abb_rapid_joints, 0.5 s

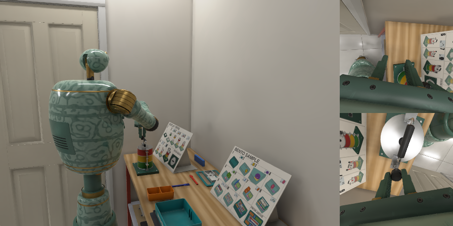R joints 57 -6 -56 69 92 -133 22, 464 42 1075, -1 2 -100, -99 11 1, 24. L joints 27 32 -25 126 87 -142 -43, 426 225 1118, 39 -1 -92, 61 -75 27, 39. Torso joints 507. Base. Camera -785 -1116 1539, 80 58 -17, 59 -81 0
T_ROB_R: MoveAbsJ [56.9,-5.6,-55.9,68.9,92.4,-132.7,22.0], vmax, fine, tool0;
T_ROB_R: g_MoveTo 24.1;
T_ROB_L: MoveAbsJ [26.6,31.7,-25.4,126.2,87.3,-141.9,-42.7], vmax, fine, tool0;
T_ROB_L: g_MoveTo 39.4;
Set_torso [506.8];
Set_base [0.0,0.0,0.0];

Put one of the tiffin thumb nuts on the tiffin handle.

T_ROB_R: MoveAbsJ [55.5,-5.5,-56.1,68.1,89.1,-129.7,19.4], vmax, fine, tool0;
T_ROB_R: g_MoveTo 0.0;
T_ROB_L: MoveAbsJ [26.5,31.7,-25.3,126.2,87.3,-141.8,-42.7], vmax, fine, tool0;
